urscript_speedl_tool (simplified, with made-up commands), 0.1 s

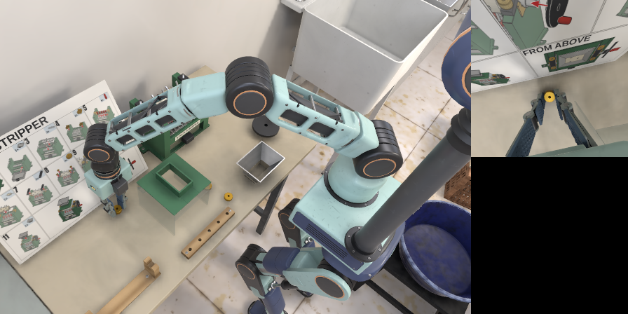R -207 962 516, 0 100 -1, 62 1 79, 23. Base. Camera 1749, 11 80 60, 99 -13 0

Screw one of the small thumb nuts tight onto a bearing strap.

speedl(in_tool([-0.001, 0.000, -0.060, 0.00, 0.00, 0.00]), a=5)
rq_move(254)
set_base([0.000, 0.000, 0.00])
